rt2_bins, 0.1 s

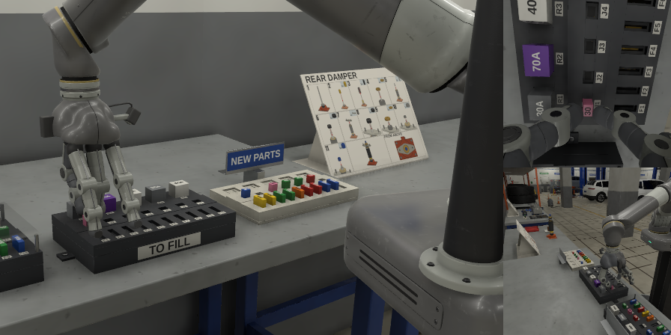R 514 434 941, -6 -2 -100, -95 -30 6, 9, tips 0 -16 174, 30 103 173, 0 16 178, -30 94 176. Camera -499 547 1317, 89 -35 -29, -35 -94 4

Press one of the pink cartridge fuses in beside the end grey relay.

0 129 126 133 128 128 128 230 128 128 128 128 132 125 128 128 128 128 133 126
